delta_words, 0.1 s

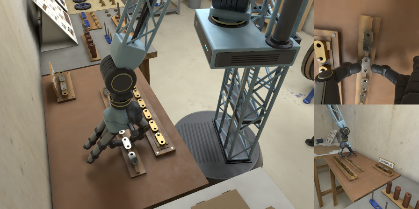R -108 649 522, -1 100 -1, -91 -2 -41, 23, tips 0 -25 158, 30 124 157, 0 21 159, -30 121 160. Camera 672, 0 67 74, 100 1 0

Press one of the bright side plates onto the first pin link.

R left 1 down 4 tipaway 0 open 1t500500500i500501500m500502500r500505495
